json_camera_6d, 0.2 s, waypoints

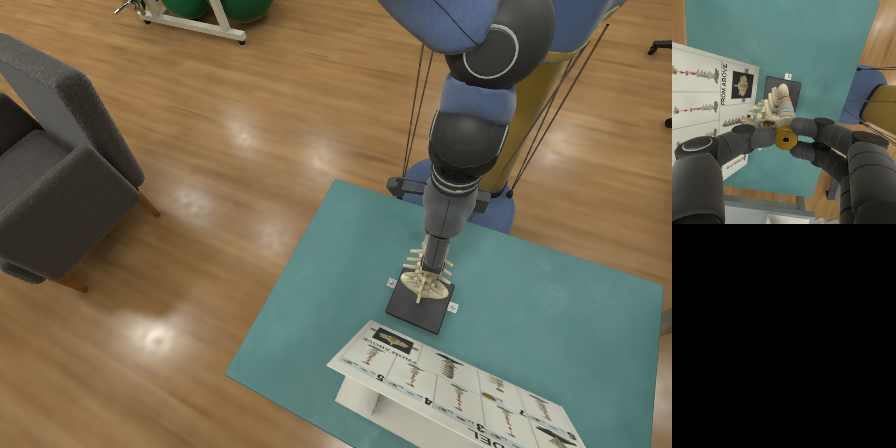R 171 28 615, 12 48 87, 31 -85 43, 15, tips 0 -20 158, 15 16 160, -15 18 160. Base. Camera 871, -11 -48 -87
{"arm": {"position": [0.171, 0.028, 0.615], "rotation": [-0.942, -0.224, 0.250, 0.315, -0.848, 0.426], "gripper": 0.015, "thumb": [0.000, -0.020, 0.158], "index": [0.015, 0.016, 0.160], "middle": [-0.015, 0.018, 0.160]}, "base": [0.000, 0.000, 0.000]}

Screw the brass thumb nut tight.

{"arm": {"position": [0.171, 0.027, 0.617], "rotation": [-0.715, -0.570, 0.403, 0.690, -0.669, 0.277], "gripper": 0.000, "thumb": [0.000, -0.012, 0.154], "index": [0.015, 0.011, 0.157], "middle": [-0.015, 0.011, 0.156]}, "base": [0.000, 0.000, 0.000]}
